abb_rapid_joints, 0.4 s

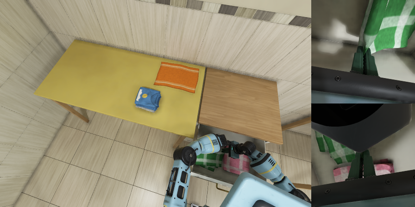R joints 99 25 -79 76 -97 73 -43, 576 -86 672, -5 31 -95, 100 1 -5, 4. L joints 119 4 -114 63 93 -80 -30, 571 66 672, -7 23 -97, -100 0 7, 3. Torso joints 301. Base. Camera 311 373 1787, 41 12 -90, 28 -96 -1
T_ROB_R: MoveAbsJ [98.8,25.0,-78.7,76.1,-97.3,73.2,-43.2], vmax, fine, tool0;
T_ROB_R: g_MoveTo 4.1;
T_ROB_L: MoveAbsJ [118.7,3.5,-113.6,62.7,93.0,-79.9,-30.5], vmax, fine, tool0;
T_ROB_L: g_MoveTo 3.2;
Set_torso [301.0];
Set_base [0.0,0.0,0.0];

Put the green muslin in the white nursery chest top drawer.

T_ROB_R: MoveAbsJ [96.4,24.0,-79.6,72.6,-103.8,64.5,-44.9], vmax, fine, tool0;
T_ROB_R: g_MoveTo 0.0;
T_ROB_L: MoveAbsJ [115.5,-0.4,-116.9,56.7,85.4,-74.9,-28.6], vmax, fine, tool0;
T_ROB_L: g_MoveTo 1.4;
Set_base [0.0,0.2,0.0];
